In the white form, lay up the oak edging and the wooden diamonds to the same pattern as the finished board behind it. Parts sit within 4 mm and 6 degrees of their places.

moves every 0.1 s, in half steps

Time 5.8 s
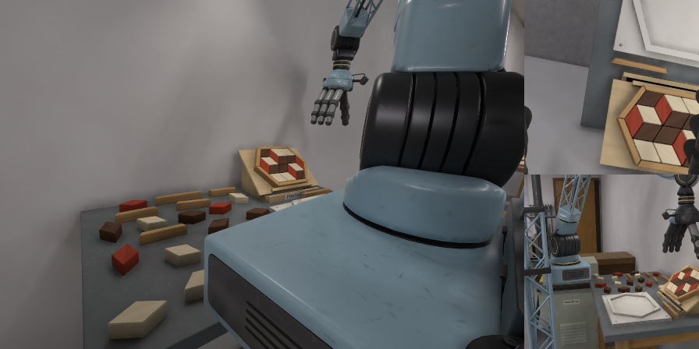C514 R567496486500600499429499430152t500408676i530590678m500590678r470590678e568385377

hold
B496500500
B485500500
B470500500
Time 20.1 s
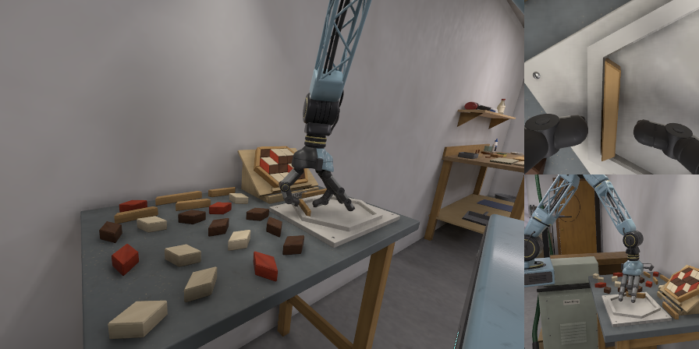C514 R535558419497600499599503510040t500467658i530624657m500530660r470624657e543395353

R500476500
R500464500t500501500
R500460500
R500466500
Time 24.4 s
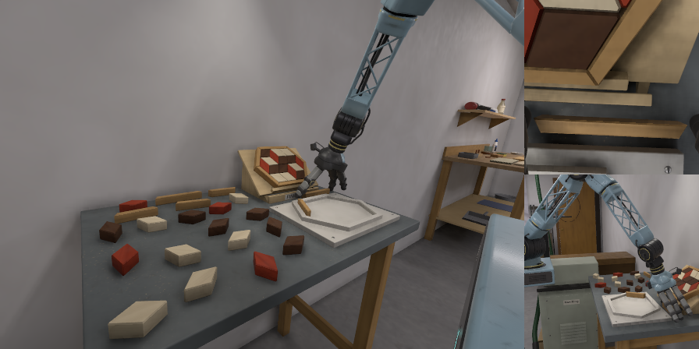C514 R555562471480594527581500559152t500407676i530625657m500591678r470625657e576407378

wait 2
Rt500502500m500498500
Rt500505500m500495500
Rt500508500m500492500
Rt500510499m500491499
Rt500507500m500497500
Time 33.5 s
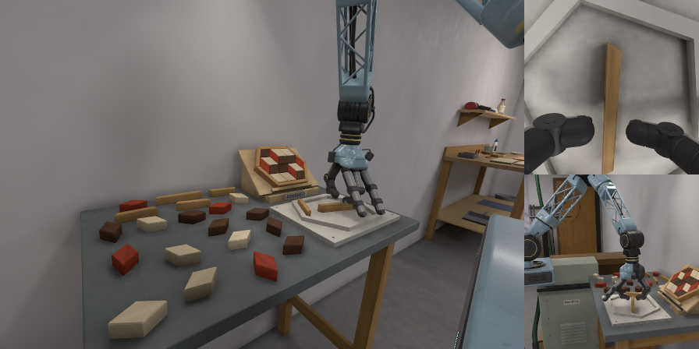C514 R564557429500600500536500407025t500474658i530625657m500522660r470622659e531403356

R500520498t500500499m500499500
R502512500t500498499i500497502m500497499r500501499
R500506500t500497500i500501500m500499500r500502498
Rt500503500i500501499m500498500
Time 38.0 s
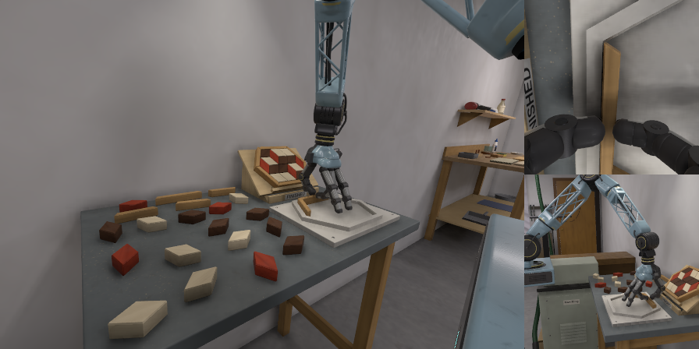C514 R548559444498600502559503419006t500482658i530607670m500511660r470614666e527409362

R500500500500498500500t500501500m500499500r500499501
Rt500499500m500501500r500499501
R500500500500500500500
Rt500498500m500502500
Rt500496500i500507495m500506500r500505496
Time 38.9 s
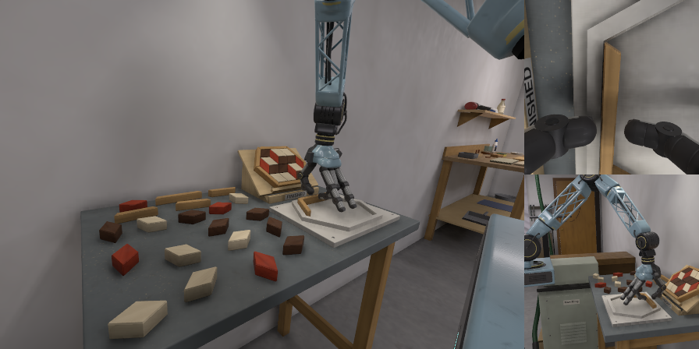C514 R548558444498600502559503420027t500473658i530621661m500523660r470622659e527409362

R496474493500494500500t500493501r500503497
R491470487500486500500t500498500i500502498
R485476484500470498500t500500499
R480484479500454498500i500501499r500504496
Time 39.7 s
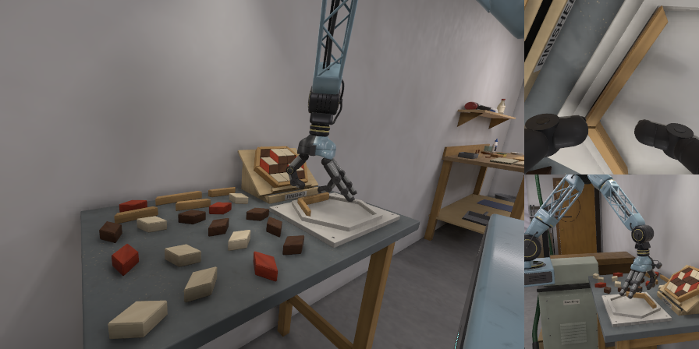C514 R541551435499600502593502465041t500467658i530625657m500531660r470622659e533399353

R473500467500438498500
R473500469500438498500
R473500467500438498500
R471500466500438500500
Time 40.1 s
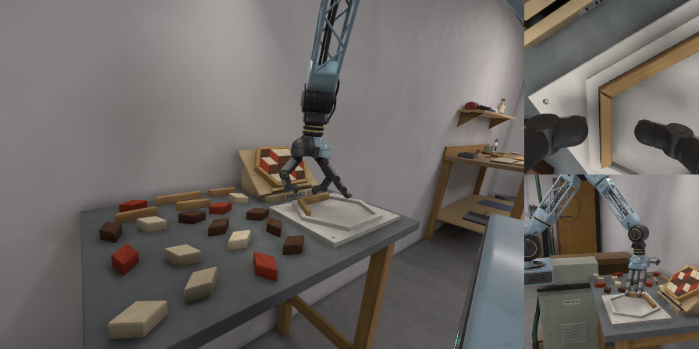C514 R535551428499600502599500512041t500467658i530625656m500531660r470622659e537395349

R471498466500438500500
R471500468500438498500
R471500468500438498500
R471500468500438498500
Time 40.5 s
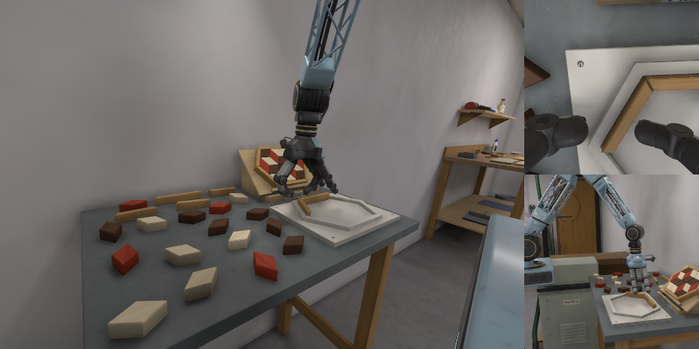C514 R529551422499600502586499552041t500467658i530625656m500531660r470622659e540392346

R470500470500438500500
R468498472498438500500
R467500474499438498500e517494498
R465500475500438498500
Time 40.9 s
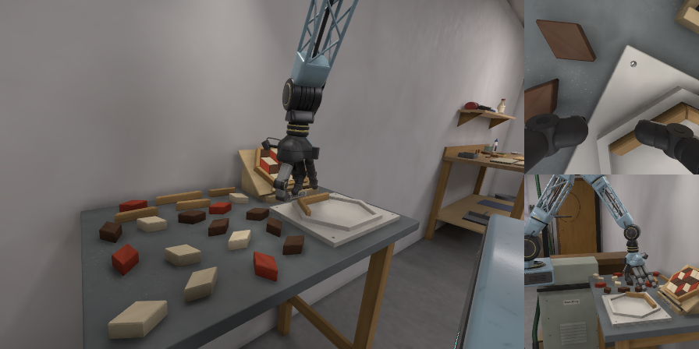C514 R522551415499600502552499585041t500467658i530625656m500531660r470622659e543390345

R465500475500438500500
R462500477500438500500
R461500480500438498500
R461498480500438498500
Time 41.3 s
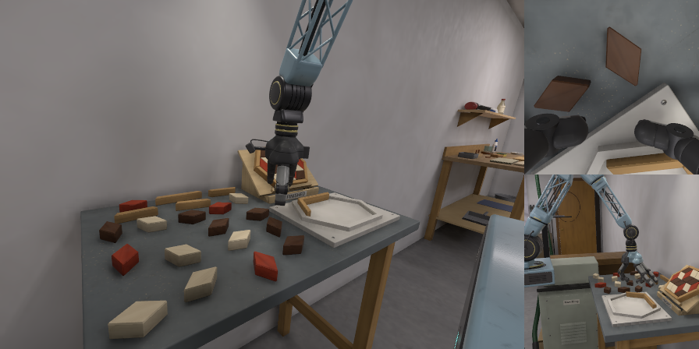C514 R513551409500600502500498600041t500467658i530625656m500531660r470622659e545390345

R461500482500438500500
R461500484500438500500
R460500486498438500500
R458500488499438498500
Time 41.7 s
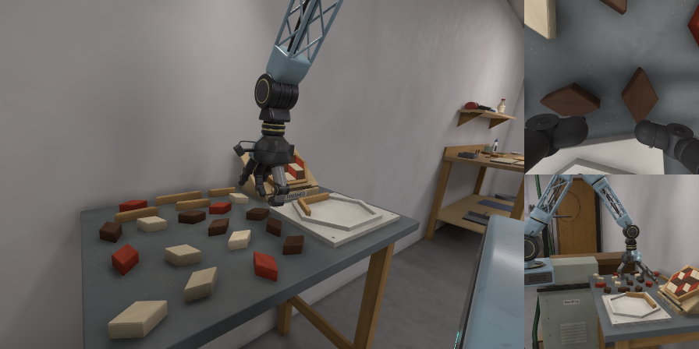C514 R505551406499600501454499589041t500467658i530625656m500531660r470622659e545390346

R459500490500438500500
R457500492500438500500
R459500492500438500500
R458500496500438500500
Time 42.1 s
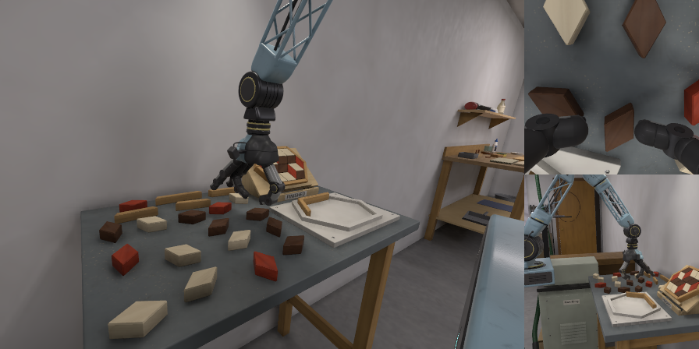C514 R495551404500600501418499557041t500467658i530625656m500531660r470622659e545392349

R457500498500438500500
R457500498500438498500
R455500498500438500500
R457500498500438500500
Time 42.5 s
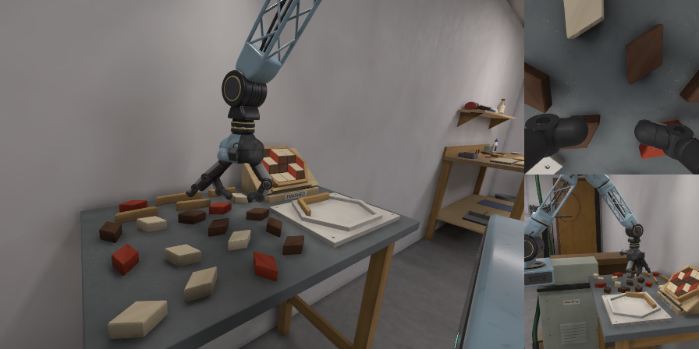C514 R486551403500600501401500512041t500467658i530625656m500531660r470622659e545395353

R459500498500438500500
R457502498500438500500
R455502499500438500500
R457500498500438500500
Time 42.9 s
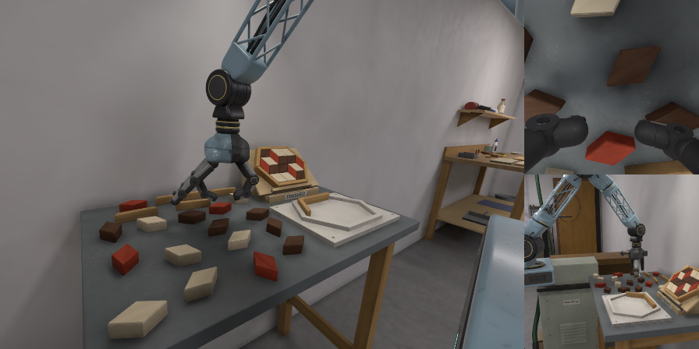C514 R476552403500600500406500465041t500467658i530625656m500531660r470622659e544398358

R457502498500438500500
R459502498500438500500
R457504498500438500500
R457506498500438500500
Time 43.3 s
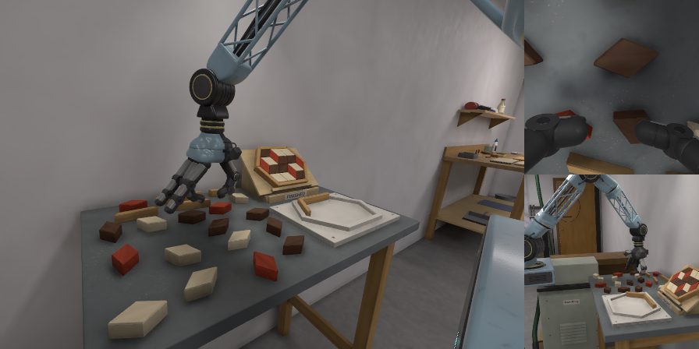C514 R468552402500600500429500430041t500467658i530625656m500531660r470622659e543403364

R457508498500438500500
R459510498500440500500
R466510498500450500500
R473508500502460500500
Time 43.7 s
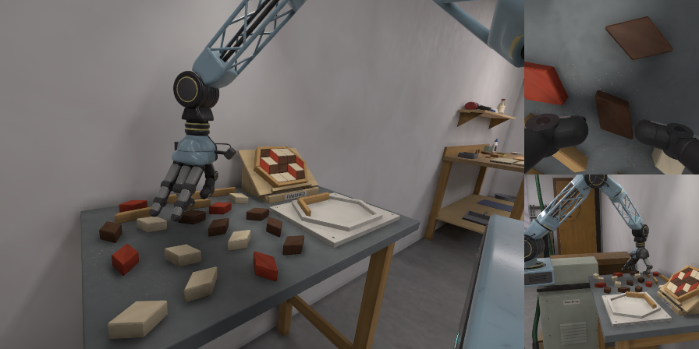C514 R459554402500600500468500405041t500467658i530625657m500531660r470622659e541409371

R482504500502474500500
R490502498500484502500
hold
R500500500
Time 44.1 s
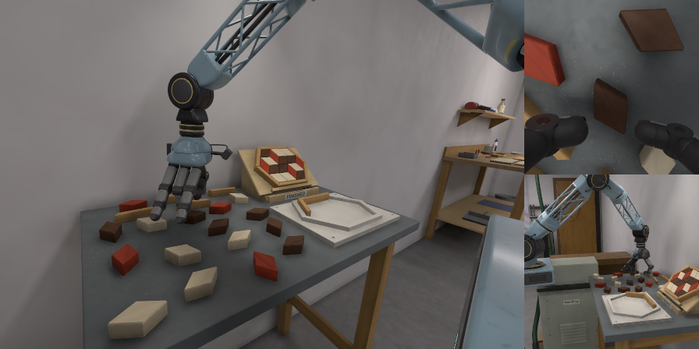C514 R456555402500600500486500401041t500467658i530625657m500531660r470622659e541411372

hold
hold
R500516500
R500530498
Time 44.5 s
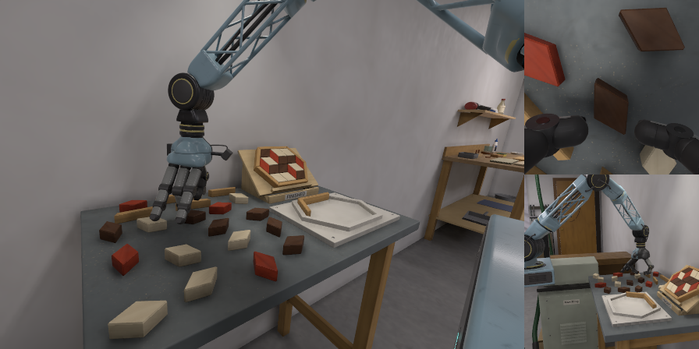C514 R456556402500600500486500401041t500467658i530625656m500531660r470622659e540412373

R498536500500498498500e490520516
R500530500
R500522500500500500500
R500512498
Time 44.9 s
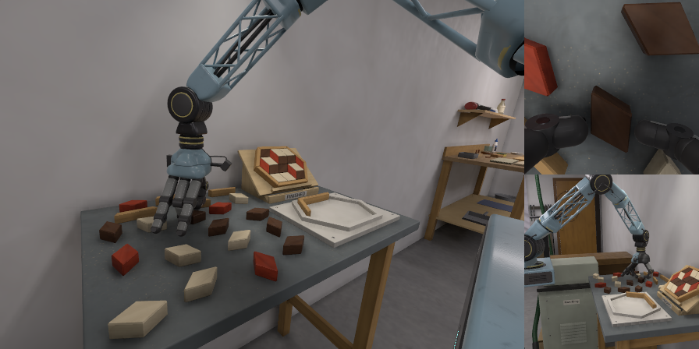C514 R456562402501600500486500401041t500467658i530625657m500531660r470622659e538416376

R500506498
R500502500
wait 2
Rt500502500m500498500r500503497
Rt500506500m500494500
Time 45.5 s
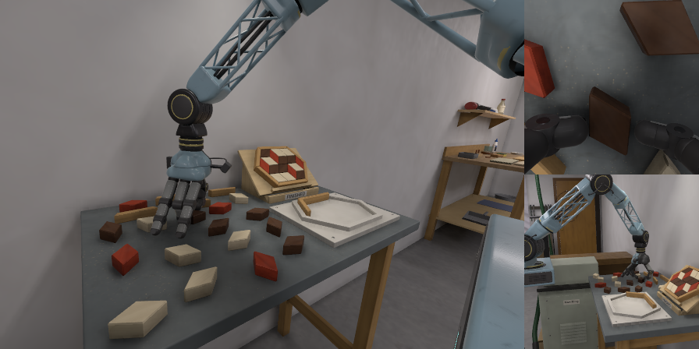C514 R456563402500600500486500401041t500467658i530625657m500531660r470622659e538416376

Rt500509500m500491500
Rt500510500r500503497
Rt500500499i500498502m500498498r500502498
Rt500501498i500493506m500494496r500499501
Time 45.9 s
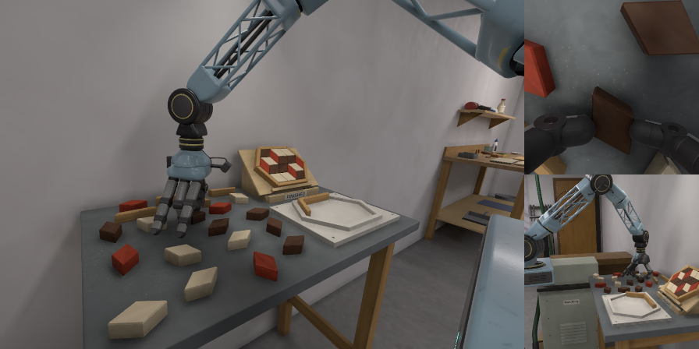C514 R456563402500600500486500401031t500473659i530625657m500527661r470621661e538416376

Rt500501497i500493506m500493496r500495504
R500492500t500504498i500493506r500493506
R500482500i500492506r500492506
R502464500i500492506r500493505
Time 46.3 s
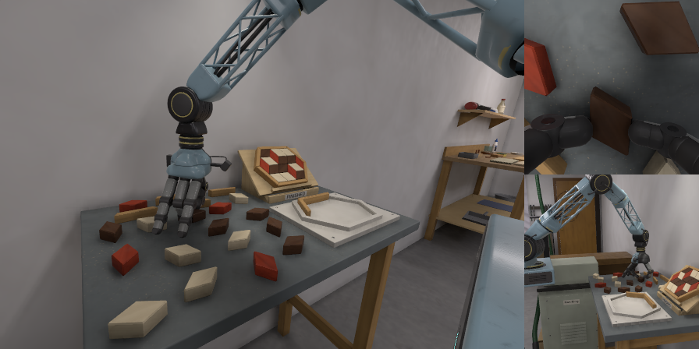C514 R456562402500600500486500401031t500471658i530618663m500525659r470615665e538415375

R508450502500498500500i500492506r500495503
R536444511500490500500i500492505
R567450522500480500500
R597468532500474500500
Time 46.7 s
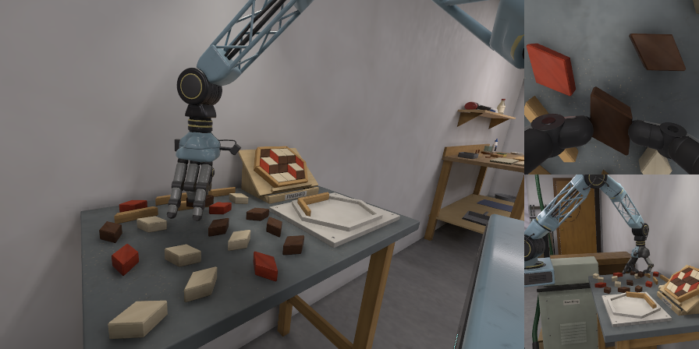C514 R463551404500600500494500400031t500471658i530606671m500525659r470603673e548408372

R616488538498472500500i500496502r500505497
R622500541498470500500i500495503
R624502542500470498500
R624502540500470498500i500496502m500494499
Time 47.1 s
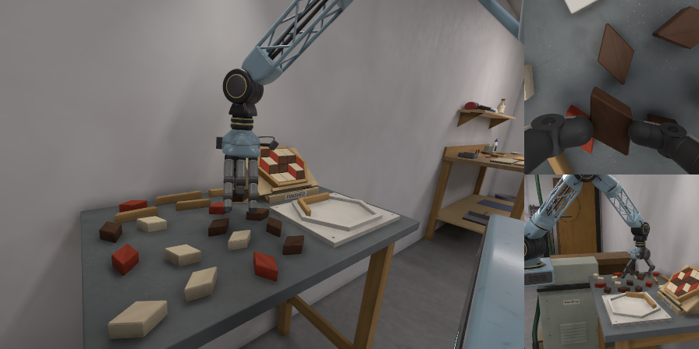C514 R489549413500600500517500401031t500471658i530601674m500525659r470607671e567403373

R622500540500470498500
R622500542499470498500
R622500540498470500500i500498501
R622502540500470500500
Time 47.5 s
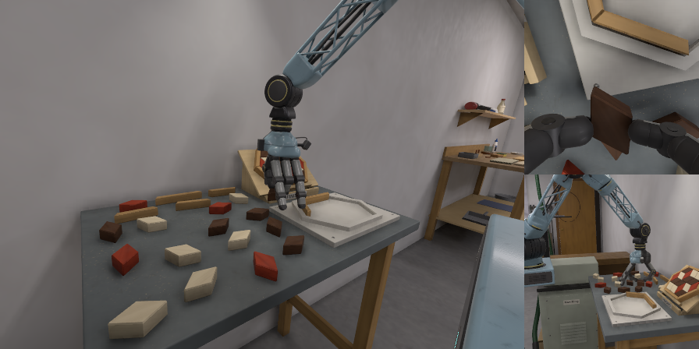C514 R512549420500600500536500407030t500472658i530599675m500525661r470608670e587402372

R620504539500470498500
R599506532500476498500e572510499
R576506526500482498500
R552504516500488500500
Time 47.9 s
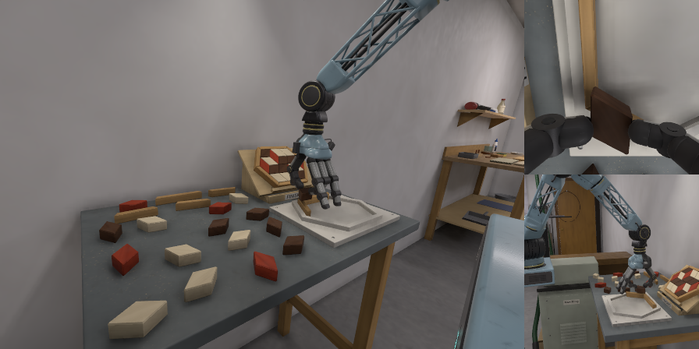C514 R537550429500600500556500417030t500472658i530597676m500525661r470608670e603404371

R531504509500492500500
R514502503
R504500501500500498500
hold
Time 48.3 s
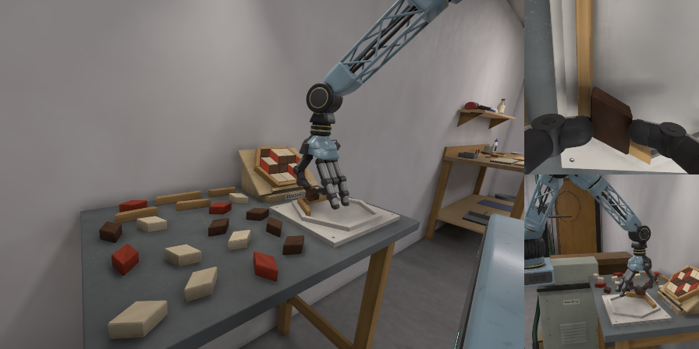C514 R542551430500600500559500419030t500472658i530597676m500525661r470608670e606404371

R498500500
hold
hold
R496502499499500498500i500499500m500495498
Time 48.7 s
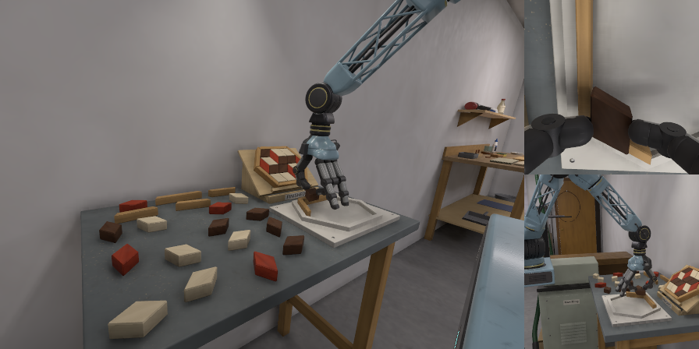C514 R541551430500600500559500419030t500472658i530597676m500525661r470608670e605404371

R494508501495498495500t500503498i500500499r500501499
R496518501i500501499m500496498r500502498
R500524502i500504498r500503498
R498522500i500505498r500506496
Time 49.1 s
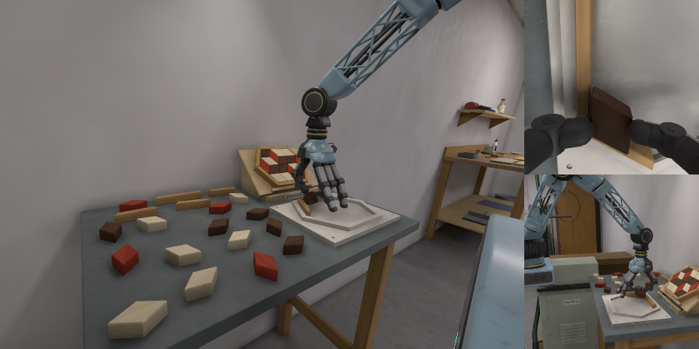C514 R541554430503600498559497420031t500472658i530598675m500525660r470606672e603407375

R496520501i500505497r500507495
R496514501t500502499i500505497m500497499
R498506501r500503497
R498502501i500504498r500504497
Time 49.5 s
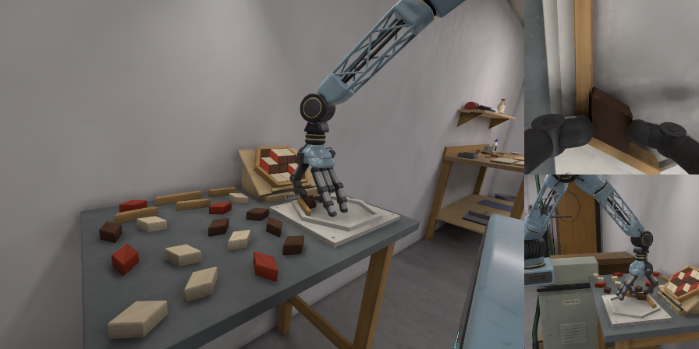C514 R540558430503600498559497419031t500472658i530604672m500525661r470609670e603409377

hold
Ri500502499r500506496
Ri500501499
Rr500503498
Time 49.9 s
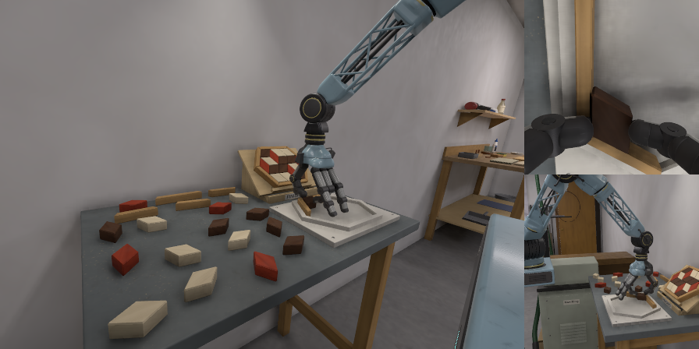C514 R540558430503600498559497419031t500472658i530606670m500525661r470611668e602409377

Rt500501500m500499500r500499501
Rt500499500i500500501m500501500r500497502
hold
Rt500498500i500499501m500502500
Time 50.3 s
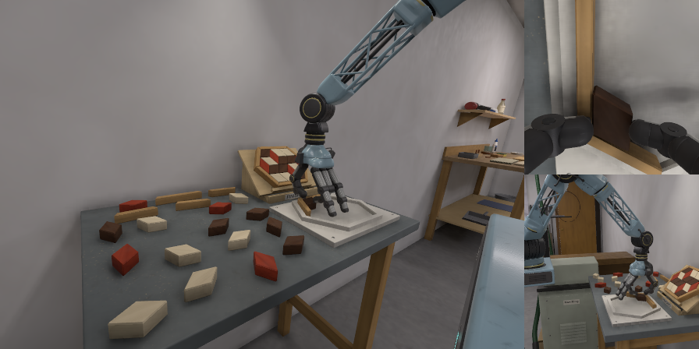C514 R540558431503600498559497419031t500472658i530607670m500526661r470610669e602409377

Rt500495500i500508494m500505500r500507495
R500498500t500496500i500512492r500511492
R500492500i500514490
R498484500i500510492r500506495
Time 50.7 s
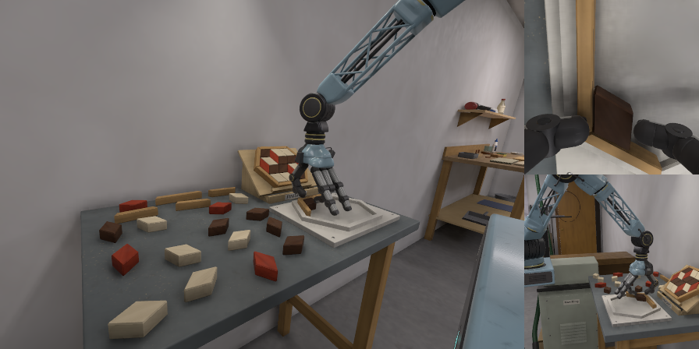C514 R540557431503600498559497420040t500468658i530618663m500530661r470618663e602408376

R485476494i500506495r500505496
R467470490500502500500i500503497r500505496
R440476484500504500500i500504496r500504496
R415488476500504500500i500503497m500500499
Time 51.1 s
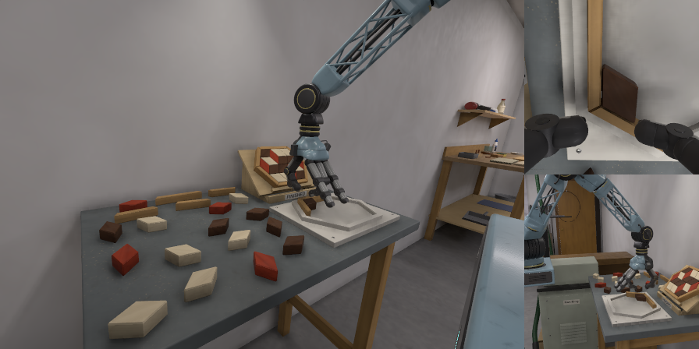C514 R533552428502600498558497419041t500467658i530622660m500531661r470622659e599406374

R396498471502504500500i500504496r500503497
R386500471501504502500r500503497
R383498474500506502500
R381500482500506502500i500503497
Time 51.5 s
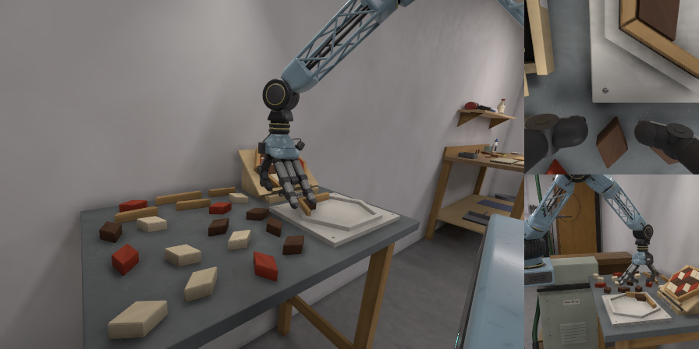C514 R512551423502600499556498417041t500467658i530622660m500531660r470621661e584407378

R379500490501506502500r500503497
R378500495
R378500502501504502500r500503497
R379500508501506502500i500503497r500503497
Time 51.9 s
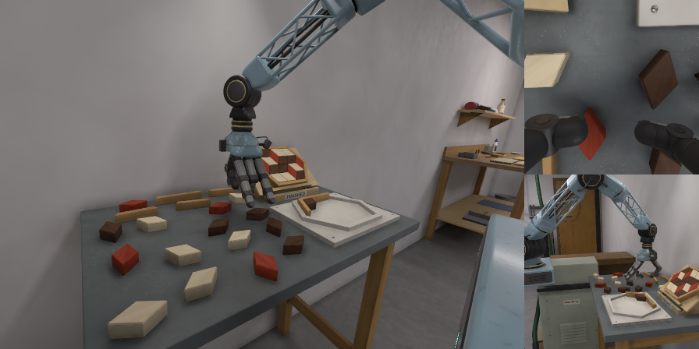C514 R482551421501600499552498414041t500467658i530621661m500531660r470619662e566413382

R380502510501506502500r500503497
R384508511501506502500r500503497
R403512512i500503497r500503497
R426514509501502502500
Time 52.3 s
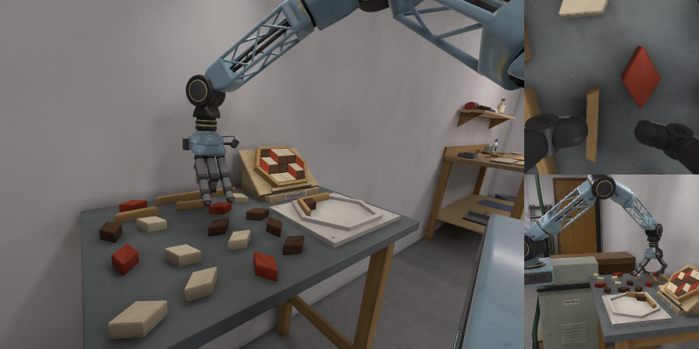C514 R458553424501600499548499412041t500467658i530619662m500531660r470616664e549423386

R452512505i500503497e467528509
R472508504502502500500i500503497e482518506
R487502501i500503497r500506495
Ri500503497
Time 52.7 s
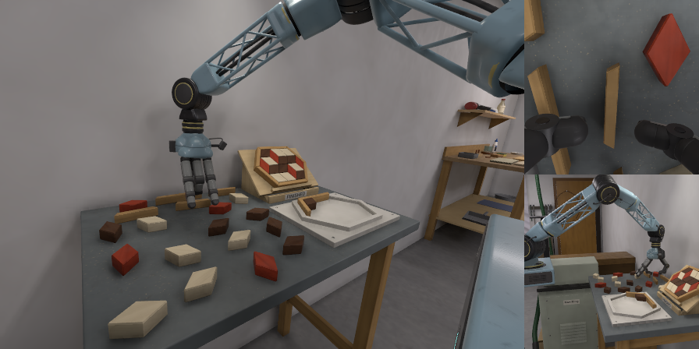C514 R450555424501600500547499412041t500467658i530617664m500531660r470616665e544428388

R500500500
Ri500505496r500505496
R500502500t500502500i500509492m500499500r500507494
R502514499t500506500m500495500
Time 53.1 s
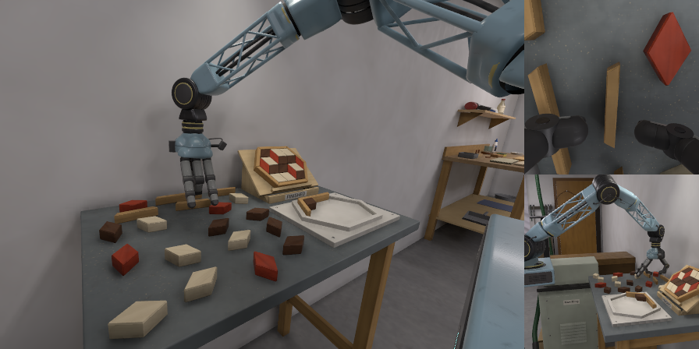C514 R450555424500600500547500412040t500467658i530619662m500531660r470621660e544428388

R502528499t500509500m500492500
R500534500t500511500m500489500
R500530500t500500499i500504496m500499500r500499500
R500520500t500500499i500501499m500498499r500496503
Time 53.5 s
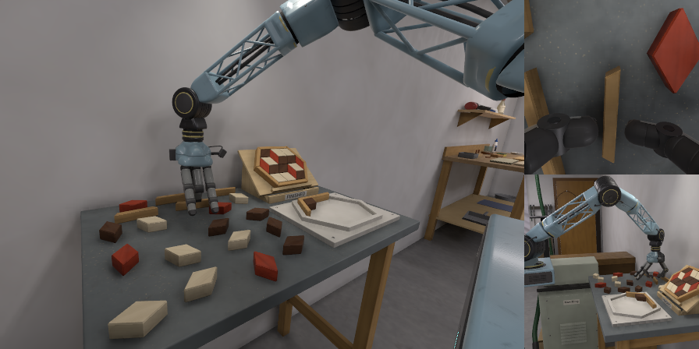C514 R450561424501600500547499412023t500476658i530620661m500522660r470624658e542431389

R500512500t500498500i500505496m500498500r500501499
R500506500t500503501m500496501
Rt500504501
Rt500501500m500499500
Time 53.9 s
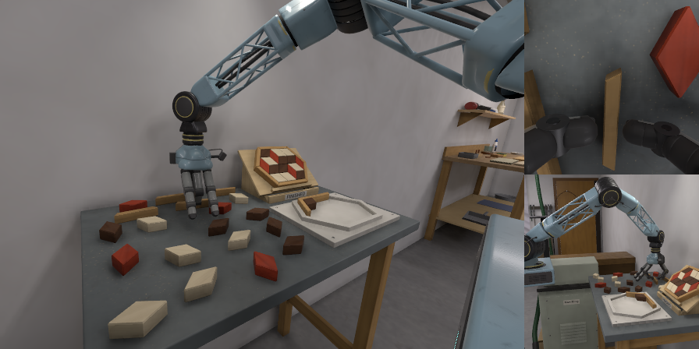C514 R450563424500600500547500412022t500475658i530622660m500520660r470625657e542431390

Rt500502499i500499500m500496498r500495504
Rt500502500i500502498m500497500r500499500
Rt500504500m500495500
Rt500504500r500503498
